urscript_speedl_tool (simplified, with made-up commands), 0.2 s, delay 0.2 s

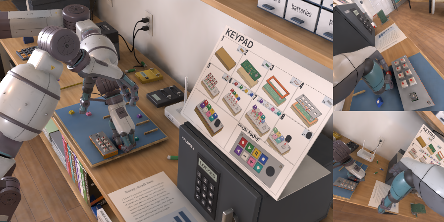R -163 678 1009, 0 100 0, 92 0 40, 119, tips 21 -14 152, 30 130 154, 6 130 155. L -148 993 1187, -1 100 0, -61 0 79, 3, tips 24 -40 134, 27 -72 136, 8 -54 93. Camera 1018, 1 57 82, 100 -1 0

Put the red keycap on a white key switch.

right: speedl(in_tool([0.000, 0.000, 0.000, 0.00, 0.00, 0.00]), a=5)
right: rq_move(0)
right: set_thumb([0.000, 0.000, 0.000])
right: set_index([0.000, 0.000, 0.000])
right: set_middle([0.000, 0.000, 0.000])
left: speedl(in_tool([0.000, 0.000, -0.014, 0.00, 0.00, 0.00]), a=5)
left: rq_move(255)
left: set_thumb([0.002, -0.006, -0.001])
left: set_index([0.000, 0.006, 0.001])
left: set_middle([0.000, 0.000, -0.017])
